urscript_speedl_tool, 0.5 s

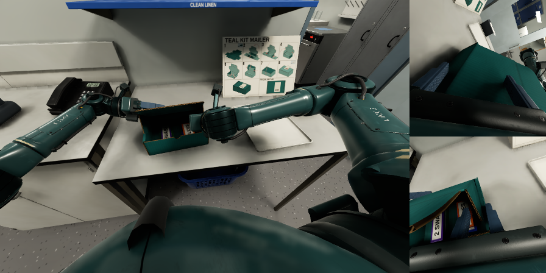R -6 316 384, -19 60 78, 98 6 20, 31. L -171 313 433, 94 27 18, 33 -73 -60, 110. Base. Head -17 46. Camera 416, 0 72 69, 100 0 0

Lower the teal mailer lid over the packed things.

speedl(in_tool([0.001, 0.004, -0.044, 0.03, 0.00, -0.03]), a=5) # right
rq_move(174) # right
speedl(in_tool([0.000, 0.000, 0.000, 0.00, 0.00, 0.00]), a=5) # left
rq_move(0) # left
set_base([0.000, 0.000, 0.000])
set_head([0.00, 0.00])
